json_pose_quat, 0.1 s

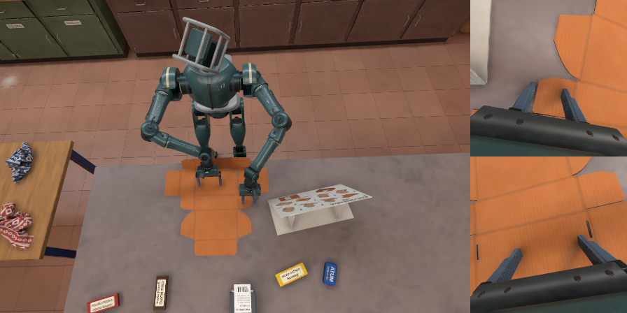R 538 -33 18, 49 0 -87, 1 -100 0, 110. L 646 183 18, 42 -9 -91, 0 -100 10, 51. Base. Camera 1012 161 1414, -42 -3 -91, 2 100 -4
{"right": {"position": [0.538, -0.033, 0.018], "rotation": [0.001, -0.967, -0.004, -0.254], "gripper": 0.110}, "left": {"position": [0.646, 0.183, 0.018], "rotation": [0.047, 0.976, 0.012, 0.212], "gripper": 0.051}, "base": [0.000, 0.000, 0.000]}

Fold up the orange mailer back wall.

{"right": {"position": [0.537, -0.031, -0.001], "rotation": [0.006, -0.970, -0.008, -0.241]}, "left": {"position": [0.648, 0.172, 0.014], "rotation": [0.052, 0.976, 0.012, 0.210], "gripper": 0.050}}
